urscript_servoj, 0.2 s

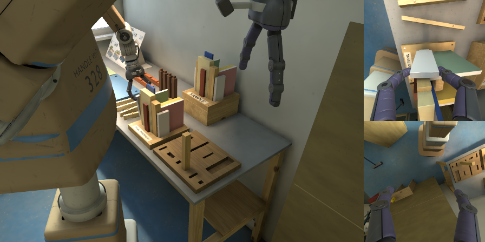R joints 135 4 -112 78 -84 48 67, 391 -122 576, 0 0 -100, 0 100 0, 126, tips 0 -74 146, 0 74 147. L joints 59 89 -121 77 -19 16 -66, 180 640 157, 17 -8 -98, 88 47 12, 51, tips 0 34 145, 0 -33 146. Torso joints 761. Base. Camera 185 -550 779, 14 83 -55, 99 -15 1
servoj([2.3638, 0.0698, -1.9543, 1.3620, -1.4747, 0.8332, 1.1741]) # right
rq_move(0) # right
set_thumb([0.000, -0.074, 0.146]) # right
set_index([0.000, 0.074, 0.147]) # right
servoj([1.0360, 1.5592, -2.1129, 1.3463, -0.3288, 0.2832, -1.1440]) # left
rq_move(152) # left
set_thumb([0.000, 0.034, 0.145]) # left
set_index([0.000, -0.033, 0.146]) # left
set_torso([0.761])
set_base([0.000, 0.000, 0.0000])

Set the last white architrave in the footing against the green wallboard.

servoj([1.0203, 1.5420, -2.1228, 1.3186, -0.2935, 0.3163, -1.1289]) # left
rq_move(182) # left
set_thumb([0.000, 0.002, 0.134]) # left
set_index([0.000, 0.013, 0.125]) # left
set_base([0.000, 0.000, 0.0002])
